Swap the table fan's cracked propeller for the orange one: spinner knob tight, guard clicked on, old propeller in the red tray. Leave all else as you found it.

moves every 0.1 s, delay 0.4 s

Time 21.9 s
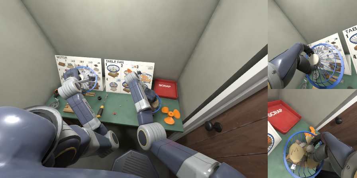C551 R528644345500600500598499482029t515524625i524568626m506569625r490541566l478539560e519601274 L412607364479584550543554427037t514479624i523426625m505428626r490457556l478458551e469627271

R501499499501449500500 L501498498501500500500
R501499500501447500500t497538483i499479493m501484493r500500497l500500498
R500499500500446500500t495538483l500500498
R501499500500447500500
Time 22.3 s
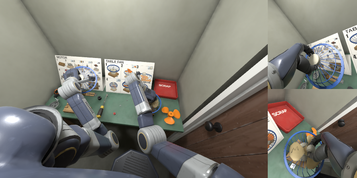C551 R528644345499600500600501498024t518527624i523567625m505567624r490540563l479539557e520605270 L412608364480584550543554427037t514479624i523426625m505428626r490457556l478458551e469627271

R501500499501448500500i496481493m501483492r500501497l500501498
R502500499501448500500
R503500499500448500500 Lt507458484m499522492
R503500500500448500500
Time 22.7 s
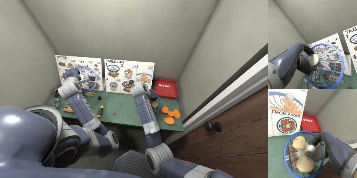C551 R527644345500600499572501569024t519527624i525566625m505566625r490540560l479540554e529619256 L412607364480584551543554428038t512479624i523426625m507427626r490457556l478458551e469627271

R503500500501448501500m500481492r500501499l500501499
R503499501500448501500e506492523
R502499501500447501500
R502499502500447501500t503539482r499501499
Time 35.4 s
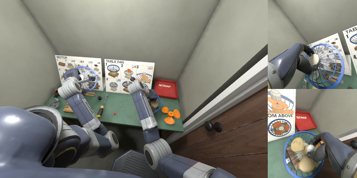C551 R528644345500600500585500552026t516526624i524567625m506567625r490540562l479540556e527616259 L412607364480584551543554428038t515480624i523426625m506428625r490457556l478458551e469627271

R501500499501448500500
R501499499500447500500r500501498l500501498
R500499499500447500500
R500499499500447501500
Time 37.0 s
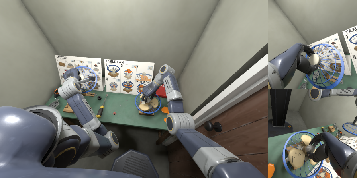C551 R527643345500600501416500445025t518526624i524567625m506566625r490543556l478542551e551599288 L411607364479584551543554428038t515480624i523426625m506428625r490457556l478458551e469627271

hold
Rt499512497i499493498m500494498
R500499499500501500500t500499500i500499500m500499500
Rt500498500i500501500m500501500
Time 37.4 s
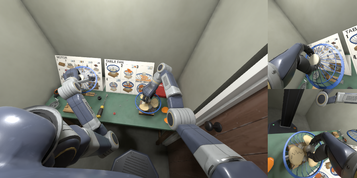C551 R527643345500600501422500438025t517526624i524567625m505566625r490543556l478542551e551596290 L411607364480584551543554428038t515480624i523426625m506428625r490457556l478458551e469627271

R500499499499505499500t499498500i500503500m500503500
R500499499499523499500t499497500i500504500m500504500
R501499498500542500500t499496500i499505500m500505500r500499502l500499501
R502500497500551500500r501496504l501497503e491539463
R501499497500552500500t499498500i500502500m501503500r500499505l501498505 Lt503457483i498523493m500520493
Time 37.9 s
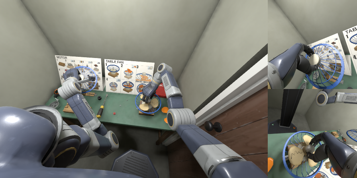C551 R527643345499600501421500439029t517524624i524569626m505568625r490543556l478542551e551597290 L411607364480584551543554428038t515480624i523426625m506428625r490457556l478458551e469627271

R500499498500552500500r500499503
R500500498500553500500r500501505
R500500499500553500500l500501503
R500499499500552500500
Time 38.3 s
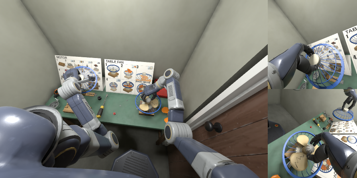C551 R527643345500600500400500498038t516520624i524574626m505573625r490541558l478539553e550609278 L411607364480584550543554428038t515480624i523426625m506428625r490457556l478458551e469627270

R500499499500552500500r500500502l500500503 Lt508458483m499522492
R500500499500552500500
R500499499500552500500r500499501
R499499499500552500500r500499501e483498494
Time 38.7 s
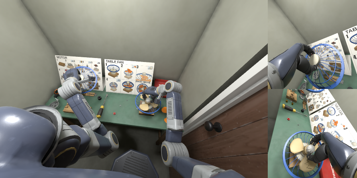C551 R528643345500600500429500570039t516520624i524574626m506574625r490541564l479540557e545621261 L411607364480584550543554428037t512479624i524427625m507427626r490457556l478458551e469627271

R499500499500553499500
R499500499499553499500
R500499499500553499500
R500499499500553499500
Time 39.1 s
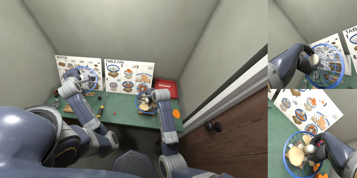C551 R528643345499600500500500600039t516520624i524574626m506574625r490541565l478539559e542625250 L411607364480584551543554428037t513480624i525427625m507428626r490457556l478458551e469627271

R499499499499552499500
R499498499499552500500 Lt508457483
R500498498499553500500
R501498498499549500500
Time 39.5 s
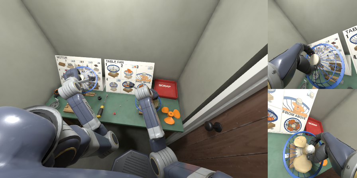C551 R528644345499600501572500570039t516520624i524574626m506574625r490540566l478539559e532621254 L412608364480584551543554428037t513480624i525427625m507428626r490457556l478458551e469627271

R500498498500530499500
R501498498500510499500
hold
R501499498500500501500
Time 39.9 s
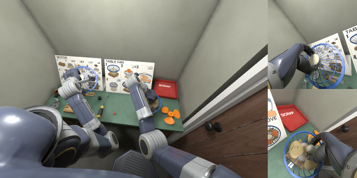C551 R528644345500600500600500498039t516520624i524574626m506574625r490540566l478539559e521607268 L412608364480584551543554428038t515480624i525427625m507428626r490457556l478458551e469627271

R500499499
hold
Rt499504500i500495500m500496500
Ri500494500m500495500
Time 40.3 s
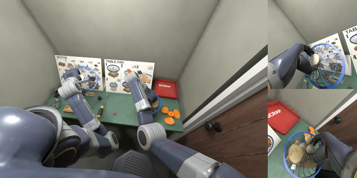C551 R528643345501600500598499480039t516520624i524574626m506574625r490540566l478539559e519601274 L412607364480584551543554428038t516480624i525427625m507428626r490457556l478458551e469627270

R501500498500499500500t500504500i500494500m500495500
R501500498t500503500i500494500m500495500
R501499499500499500500t500503500i500494500m500495500
R500499499500498500500t500499500i499498499m500499499
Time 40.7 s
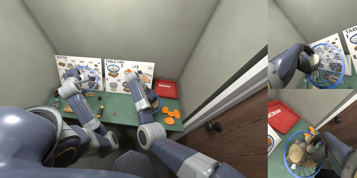C551 R528643345500600500598500480036t515521624i524572626m506572625r490540566l478539559e519600274 L412608364480584550543554428038t516480624i525427625m507428626r490457556l478458551e469627270

R500500499500495500500t501509498i499495498m500496498r500500499l500500499
R500500499500477500500t502519495i498491497m500492496r500500497l500500497
R500499499500458501500t502525492i498487496m499489496l501500497
R501499499501449500500t502524493i498487496m499489496r500500497
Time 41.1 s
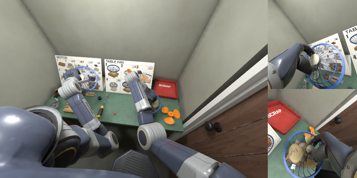C551 R528643345500600500598500482029t515523624i525567626m506568626r490540566l478539559e519601274 L412607364480584551543554428038t516480624i525427625m507428626r490457556l478458551e469627271

R501499499501448500500i498486496m499488496r500500497l501501498
R501499499500448500500m500489496l501501498e524527469
R501500499500448500500r500500497l500500498
R500499499500448500500r500500497l500500498
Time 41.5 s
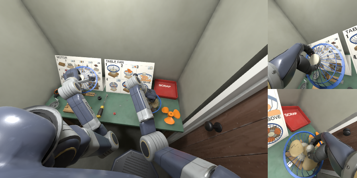C551 R528643345500600500597500525026t515526624i524567625m506567625r490540563l479539557e522609267 L412608364480584550543554428038t516480624i525427625m507428626r490457556l478458551e469627271

R500499499500447500500
R500500499501447500500t502524492r500501498l500501498
R501500499501448500500
R501499499500448500500
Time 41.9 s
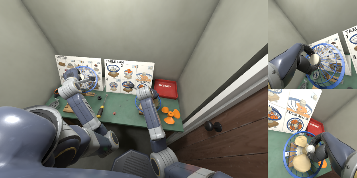C551 R528643345500600500550500587026t515525624i523567625m506566625r491540560l479540554e533621253 L412607364480584551543554428038t516480624i524427625m507428626r490457556l478458551e469627271

R500499499500447500500t501524492r499501499l500501499
R500499499500447501500
R500499499500447501500e505482537
R500499499500447500500i499487496r500501499
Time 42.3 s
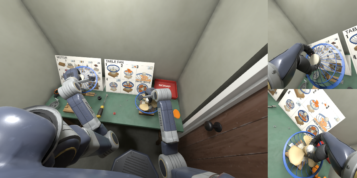C551 R528643345501600500473500596026t516525624i523567625m506566625r491541558l479541552e542624251 L411607364480584551543554428038t516480624i524427625m507428626r490457556l478458551e469627271

R500499499500447500500
R501499499499447500500
R501499499499447500500
R500499499499447500500
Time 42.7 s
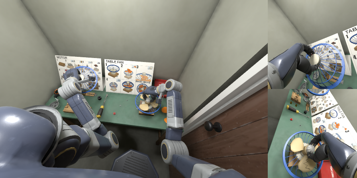C551 R527643345500600501412500548026t516525624i523566625m506566625r490542557l478542551e545620262 L411607364479584551543554428038t516480624i524427625m507428626r490457556l478458551e469627271

R501498499499451500500t499524493m500491497r500501499
R501498499499470500500
R501498499500489499500
hold
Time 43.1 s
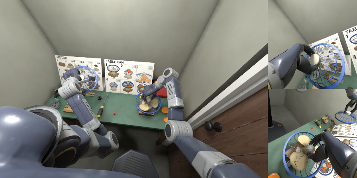C551 R527643345500600501404500471026t516525624i524567625m506566625r490542556l478542551e550608280 L411608364480584551543554428038t516480624i524427625m507428626r490457556l478458551e469627271

hold
R501499499499500500500
hold
hold
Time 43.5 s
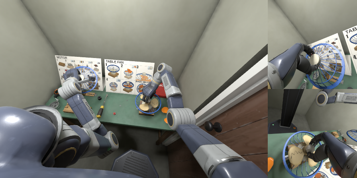C551 R528643345500600501422500438026t516526624i524567625m506566625r490543556l478542551e551596290 L411608364480584551543554428038t516480624i524427625m507428626r490457556l478458551e469627270

R500499499500500500500
hold
hold
hold
Rt499520494i498488497m500491497
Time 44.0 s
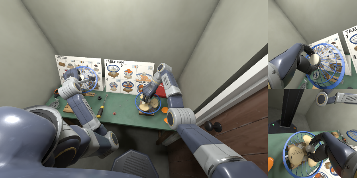C551 R527643345499600500422500438026t515526624i524567625m506567625r490543556l478542551e551596290 L411608364480584551543554428038t516480624i524427625m507428626r490457556l478458551e469627271

R501499499499501498500t499508498i499495499m500496499
Rt500499500i500501500m500501500
R500499498500505499500t500498500i500502500m500501500
R500499498500523500500t500497500i500503500m500503500
R501499498499542500500t500496500i500503500m500504500
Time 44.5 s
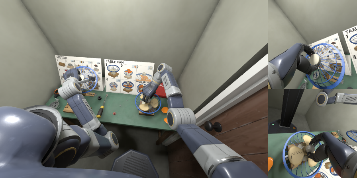C551 R527643345499600501422499438026t515526624i524567625m506567625r490543556l478542551e551596290 L411608364480584551543554428038t516480624i524427625m507428626r490457556l478458551e469627271

R501500497499551500500t500496500i500504500m500505500r500498504l500498502
R501500497500553500500i499503500l501498503
R500499498500552500500r500498507l501498506
R500499499500552500500
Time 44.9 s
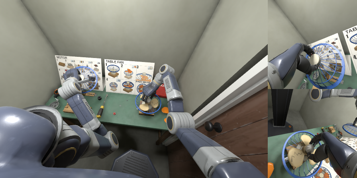C551 R527643345500600501409500459032t515523624i525570626m507569626r490543556l478542551e551600286 L412608364480584550543554428038t516480624i524427625m507428626r490457556l478458551e469627270

R500500499500552500500r500499504l500499503
R501500499500552500500r500500502l500500502
R500499499500552500500r500500502l500500502
R500499498500553500500r500500502e488507476
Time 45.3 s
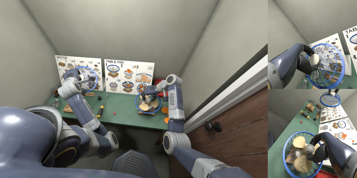C551 R527643345500600500407500537039t515519624i524574626m507574626r490541561l479539556e548616270 L411608364480584551543554428038t516480624i524427625m507428626r490457556l478458551e469627271

R500499499500553500500
R499500499500552499500
R499500499500552499500
R499499499500553499500
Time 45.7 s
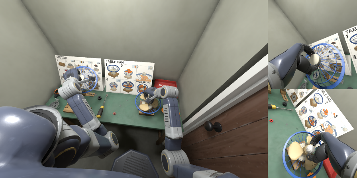C551 R528643345500600500461500592039t515519624i524574626m507574626r490540565l479539559e545624254 L411608364480584551543554428038t516480624i524427625m507428626r490457556l478458551e469627271

R500499499499553500500
R500499499499553500500
R500499499499553499500
R500499499499553499500
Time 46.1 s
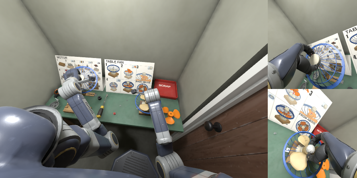C551 R528643345499600501539500592039t515519624i524574626m507574626r490540566l479539559e539624250 L412608364480584551543554428038t516480624i524427625m507428626r490457556l478458551e469627271

R500499498499552500500
R500498498500548500500
R500497498500530499500
hold
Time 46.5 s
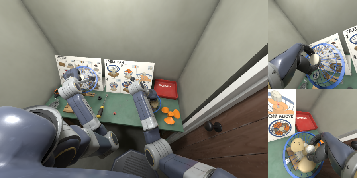C551 R528643345499600501593500536039t515519624i524574626m507574626r490540566l479539559e527615261 L412608364480584551543554428038t516480624i524427625m507428626r490457556l478458551e469627271

R501499498500502500500
hold
hold
hold
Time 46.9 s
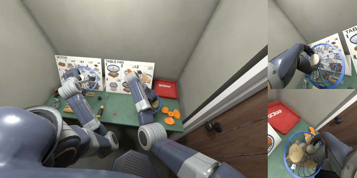C551 R528643345501600500598499480039t515519624i524574626m507574626r490540566l479539559e520601274 L412608364480584550543554428038t516480624i524427625m507428626r490457556l478458551e469627270

R500500499500499501500t500504501i500495500m500495500
R501500499i500494500
R501500499500499500500t500505500i500494500m500494500 Lt504457483i496523493m499520492
R501499499500498500500t499506500i500494500m500494500
Rt499506500i500494500m500499500
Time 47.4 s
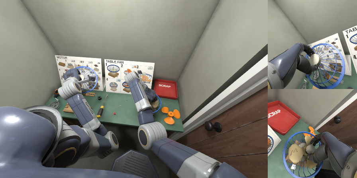C551 R528643345501600500598499480039t515519624i524574626m507574626r490540566l479539559e520601275 L412608364480584551543554428038t516480624i524427625m507428626r490457556l478458551e469627270

R500499498500495500500t500502499i500498499m500498499
R500500498500478500500t501511497i499495498m500494497r500500499l500500499
R500500499500459500500t501520494i498490497m499489496r500500497l500500497
R501499498501450500500t502526492i498486496m499486495l501500497e517536464
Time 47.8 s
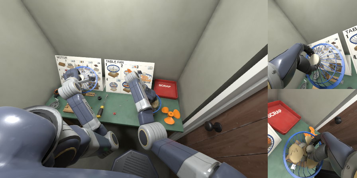C551 R528643345500600500598500482029t515524625i524568626m507568626r490540566l479539559e520601274 L412608364480584551543554428038t515480624i523426625m507428626r490457556l478458551e469627270

R501499498501448500500r500500497
R501499498500448500500r500500497l501501498
R501499499500448500500t500525491l500501498
R501500499500449500500r500500497l500500498
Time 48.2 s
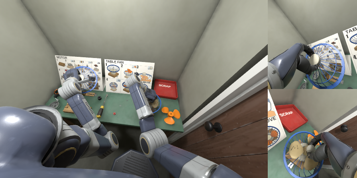C551 R528643345500600500599500515026t516526624i524566625m506568625r490540565l479539558e523609267 L412608364480584550543554428038t515480624i523426625m507428626r490457556l478458551e469627270

R501500499500449500500r500500497l500500498
R501499499500448500500
R502499499500448501500t500525492r500501498l500501498
R502499499500448501500
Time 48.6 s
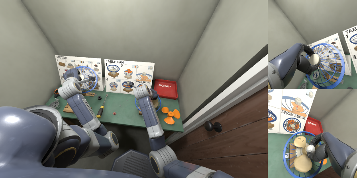C551 R528643345500600500559500581025t517526624i524566625m506567625r490540561l479540555e534621254 L412608364480584550543554428038t515480624i523426625m507428626r490457556l478458551e469627271

R502499499500449501500
R502499500500449501500r499501499l500501499
R501499500500448501500e505484537
R501499500500448501500
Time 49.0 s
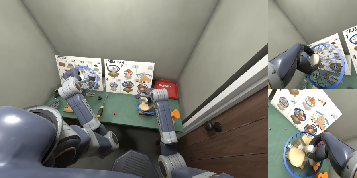C551 R527643345501600500485501599025t516526624i524566625m506567625r491540558l479540553e542625250 L411608364480584551543554428038t515480624i523426625m507428626r490457556l478458551e469627271

R501499500499448501500t499526491r500501499
R502499500499448500500
R501498500500448500500
R501498500499448500500
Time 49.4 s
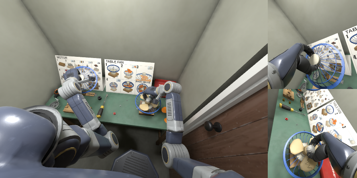C551 R527643345501600500419500559025t516526624i524566625m506566625r490541557l478541551e546621262 L411608364480584551543554428038t515480624i523426625m507428626r490457556l478458551e469627271

R501498500499452500500
R501497500499471501500
R501496500499490501500
R501494500
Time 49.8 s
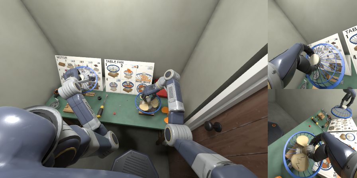C551 R527643345501600501401501484025t516526624i524565625m506566625r490542556l478542551e550609279 L411607364480584551543554428038t515480624i523426625m507428626r490457556l478458551e469627271

R501493500
hold
hold
hold
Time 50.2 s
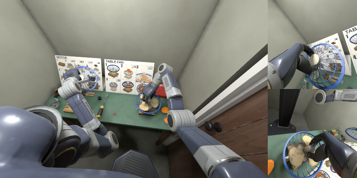C551 R527643345500600500419500442025t516526624i524565625m506567625r490542556l478542551e552598289 L411607364480584551543554428038t515480624i523426625m507428626r490457556l478458551e469627270

hold
hold
Rt503525492r500501499
R501499497
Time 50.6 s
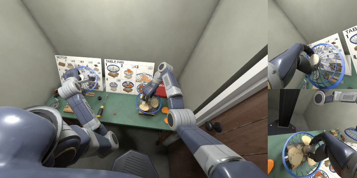C551 R528641345500600500419500442025t513526624i524565625m506567626r490542556l478542551e552597289 L411608364480584550543554428038t515480624i523426625m507428626r490457556l478458551e469627270

hold
Lt503457483i498523493m499521492
hold
hold
R501493498501505500500
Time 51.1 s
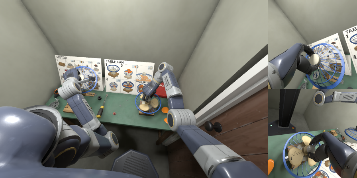C551 R528641345500600500418500442025t514526624i524565625m506567626r490543556l478542551e552597289 L411608364480584551543554428038t515480624i523426625m507428626r490457556l478458551e469627270

R500487498501510500500
R494486496500514500500
R486487493499517500500t504525492i498487496
R482491492500518500500
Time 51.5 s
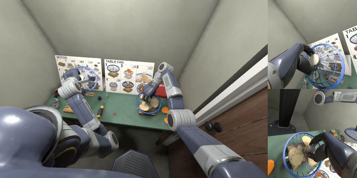C551 R528641345500600500418500443025t514526624i524565625m506567626r490543556l478542551e552597289 L411608364480584551543554428037t513480624i524427625m507428626r490457556l478458551e469627270

R479496492500519500500
R476499491500519500500e484516482 Lt506457483m499521491
R474499490500519500500
R473500489500519500500
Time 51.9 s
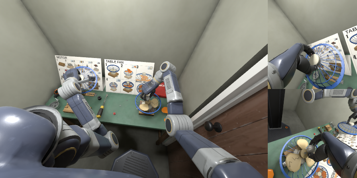C551 R524635343500600500407500463025t514526624i524565625m506567626r490543556l478542551e550602285 L411607364480584551543554428037t513480624i524427625m507428626r490457556l478458551e469627270

R473500489500518500500
R473500489500518500500
R472500489501519501500
R472501489501519501500
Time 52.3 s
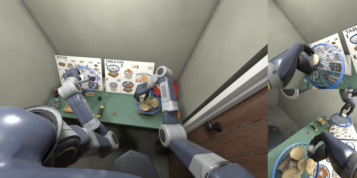C551 R513635340500600500400500492025t515526624i524565625m506567626r490543556l478542551e544610277 L411607364480584551543554428037t514480624i524427625m507428626r490457556l478458551e469627270

R474501489500518500500
R477504491500518500500 Lt507457483
R480508492500519500500
R484513493500519500500
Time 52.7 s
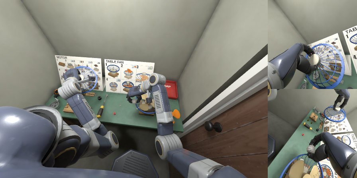C551 R500635335500600500402500520025t515526624i524565625m506567626r490543556l478542551e539616267 L411607364480584550543554428037t514480624i524427625m507428626r490457556l478458551e469627271

R488517494500519500500
R493521496501519500500
R497524497501518500500
R499528498500518501500
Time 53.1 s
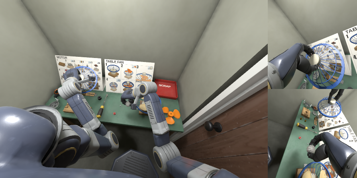C551 R490638332500600500412500547025t515526624i524565625m506567626r490543556l478542551e537620259 L412607364480584550543554428038t515480624i524427625m507428626r490457556l478458551e469627271

R500530499500519501500
R501529499501519500500
R501528499501519500500
R500526498500518500500
